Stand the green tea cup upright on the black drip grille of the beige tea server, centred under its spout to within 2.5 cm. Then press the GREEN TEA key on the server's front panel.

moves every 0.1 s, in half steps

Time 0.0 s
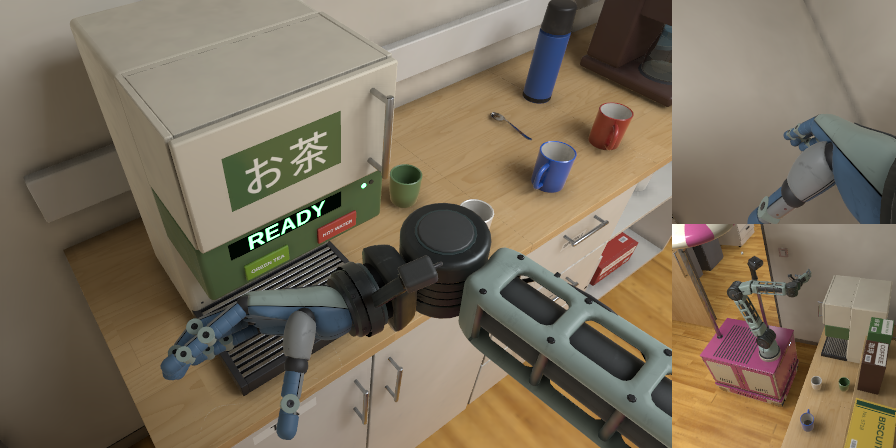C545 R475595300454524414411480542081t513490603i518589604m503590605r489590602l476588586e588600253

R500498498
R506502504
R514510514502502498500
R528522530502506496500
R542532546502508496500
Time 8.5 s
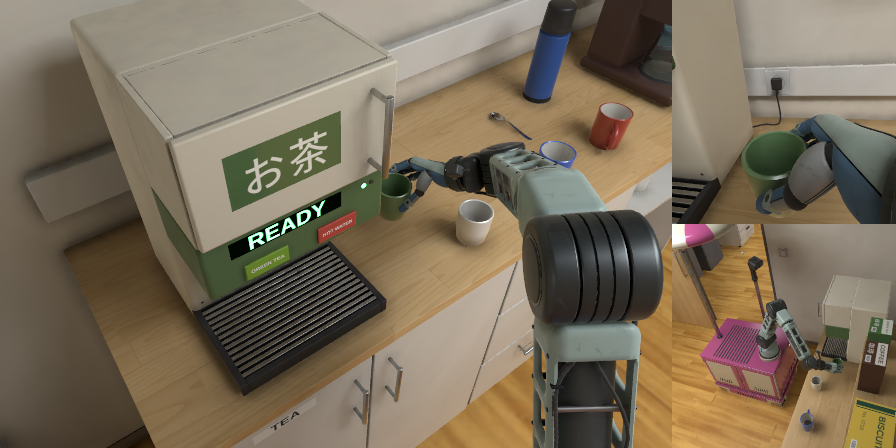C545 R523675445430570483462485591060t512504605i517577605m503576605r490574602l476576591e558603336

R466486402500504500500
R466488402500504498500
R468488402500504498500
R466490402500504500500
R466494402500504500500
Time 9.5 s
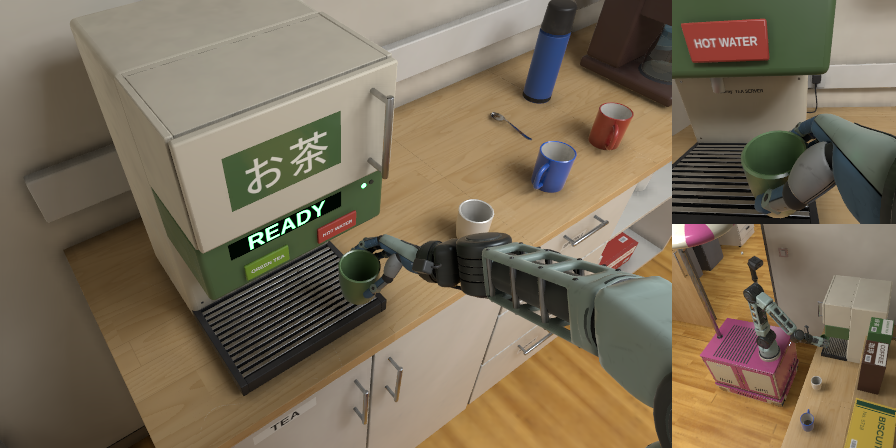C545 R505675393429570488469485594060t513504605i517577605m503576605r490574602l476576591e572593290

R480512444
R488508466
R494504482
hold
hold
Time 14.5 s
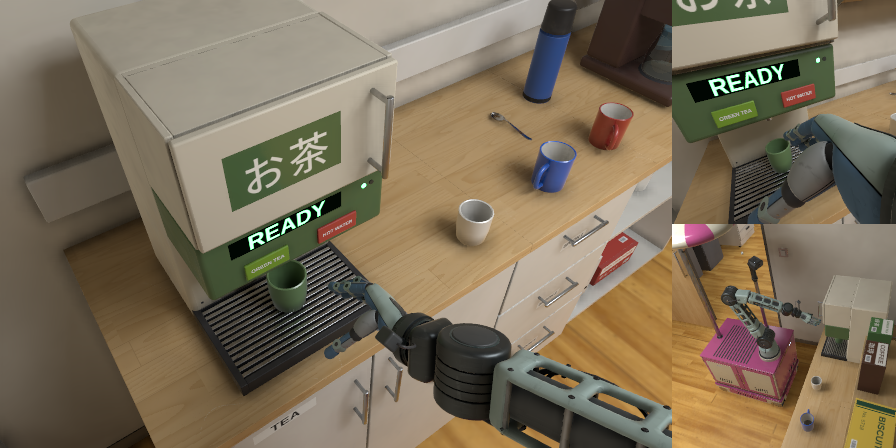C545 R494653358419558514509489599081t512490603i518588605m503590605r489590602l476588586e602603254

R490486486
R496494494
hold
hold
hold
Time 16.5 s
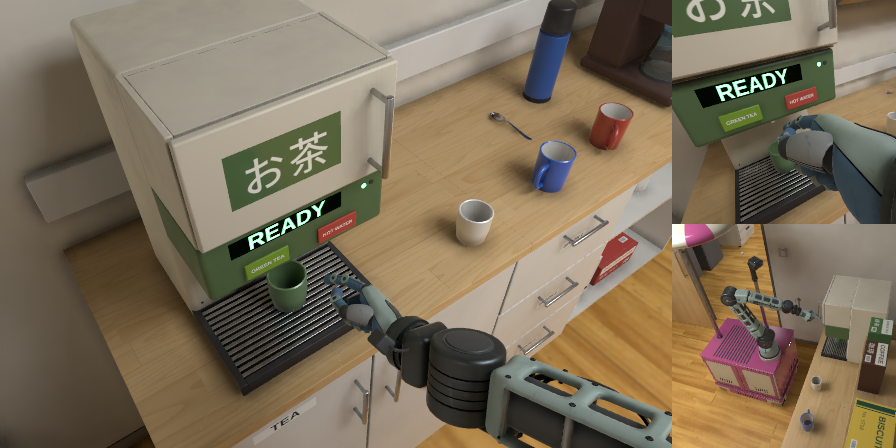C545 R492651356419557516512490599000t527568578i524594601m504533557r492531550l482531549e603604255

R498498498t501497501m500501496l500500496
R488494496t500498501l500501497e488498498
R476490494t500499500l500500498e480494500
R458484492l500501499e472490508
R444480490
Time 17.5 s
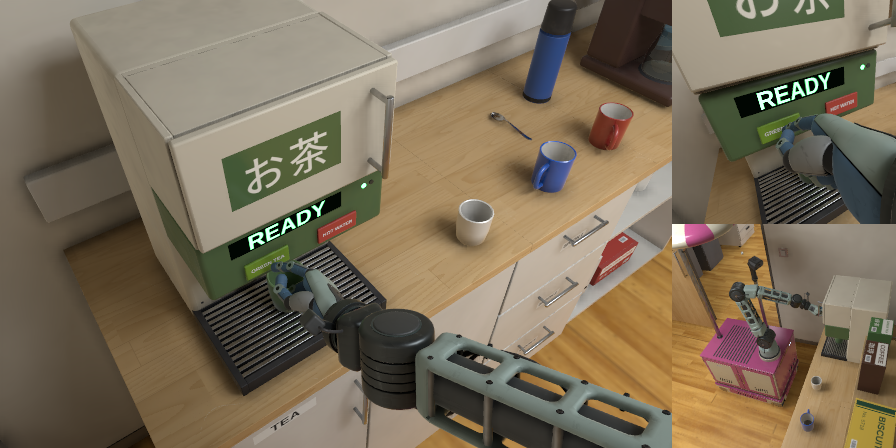C545 R474646360419557516512490599000t528565579i524592602m504534554r492531550l482532546e588598261

R488498518
R494498510
R498500502
R504500492i501504499
R512500480
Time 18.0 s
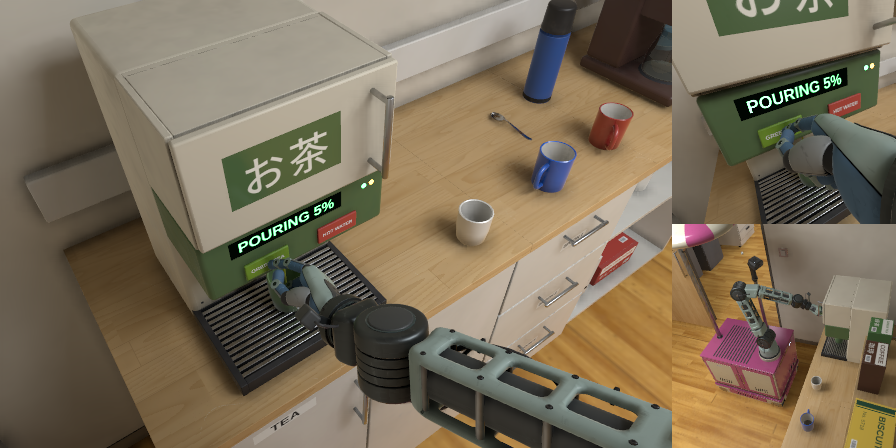C545 R473646361419557516512489599000t528565579i523590603m504534554r492531550l482532546e586598262

R528500468i501504498
R542500458i500500499
R558504456i500499500e572526468
R570506458e584532468
R570508466e584532478
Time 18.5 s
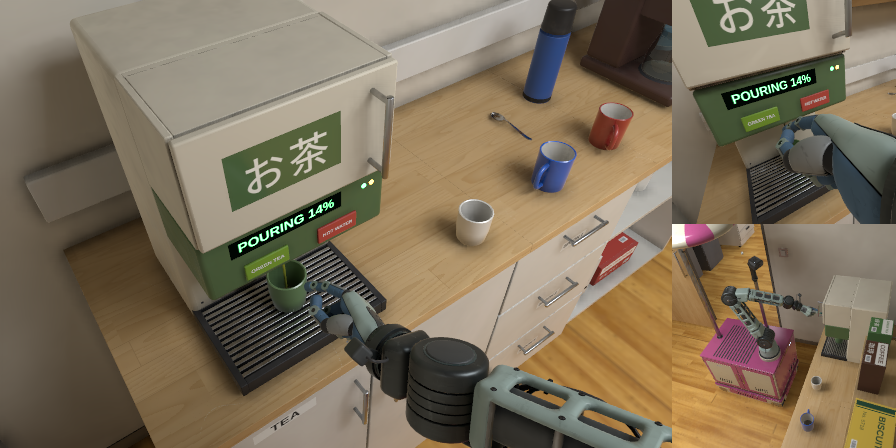C545 R488647350419557516512490599000t528565579i524592602m504534554r492531550l482532546e602603255

R562506474e574530488
R546504484
R528504488
R512502494
R504500498
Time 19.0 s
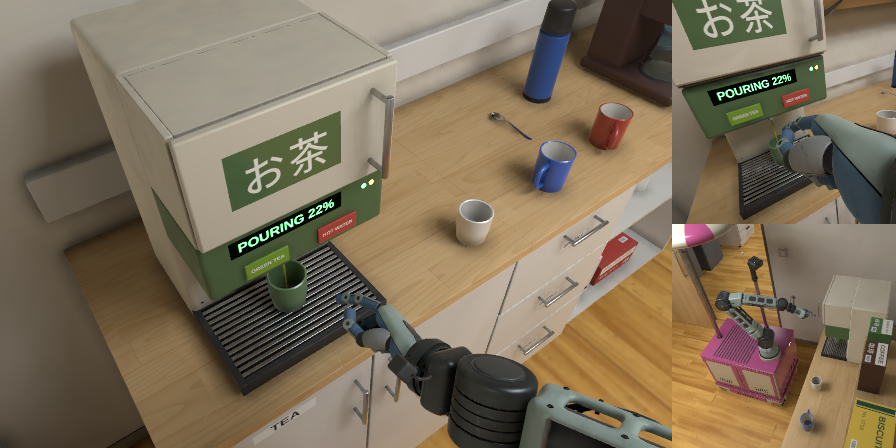C545 R497648347419557516512490599000t528565579i524592602m504534554r492531550l482532546e615609252

hold
R500498498
hold
hold
hold
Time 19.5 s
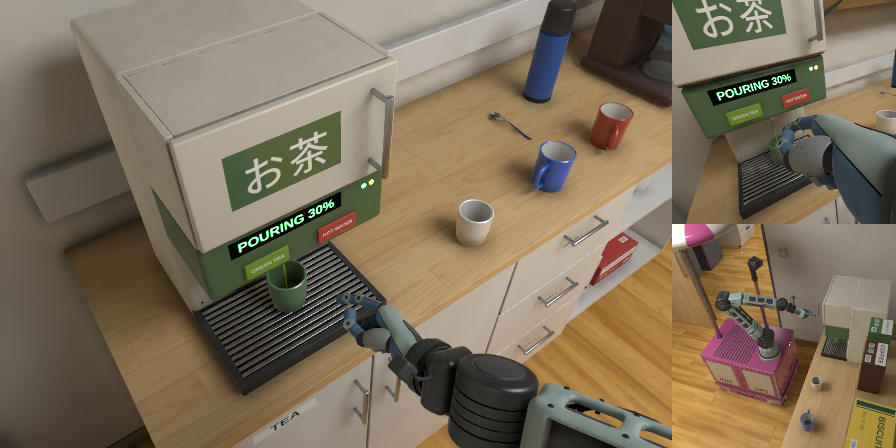C545 R497648347419557516512490599000t528565579i524592602m504534554r492531550l482532546e616609252

hold
hold
hold
hold
hold
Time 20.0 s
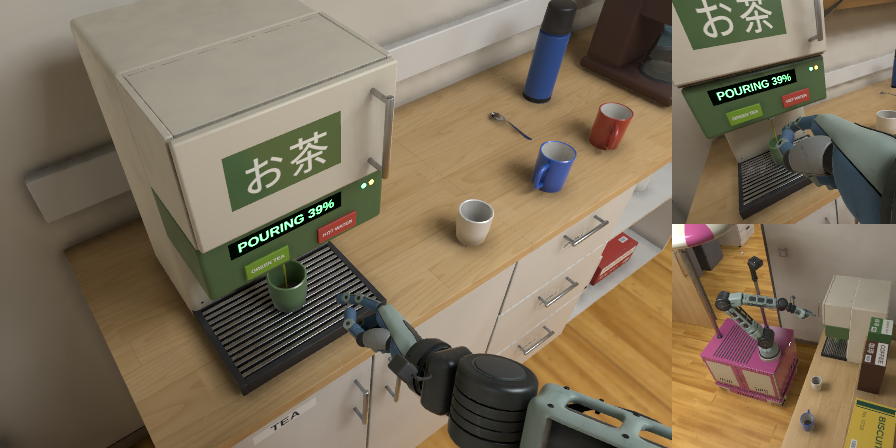C545 R497648347419557516512490599000t528565579i524592602m504534554r492531550l482532546e616609252

hold
hold
hold
hold
hold
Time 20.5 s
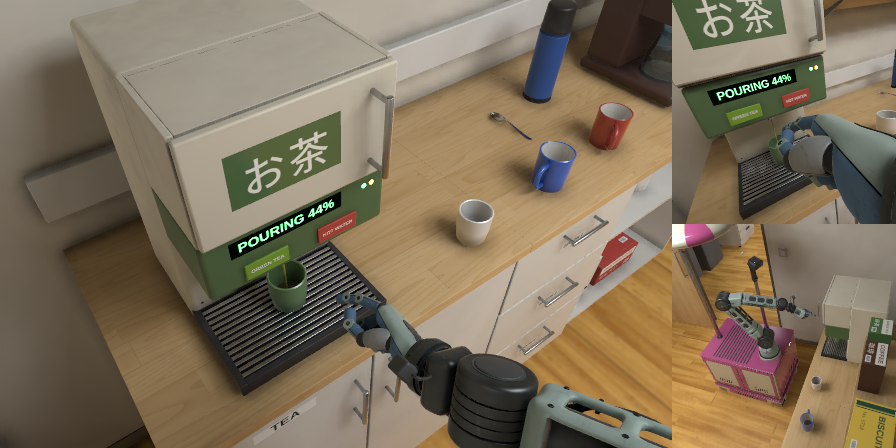C545 R497648347419557516512490599000t528565579i524592602m504534554r492531550l482532546e616609252

done
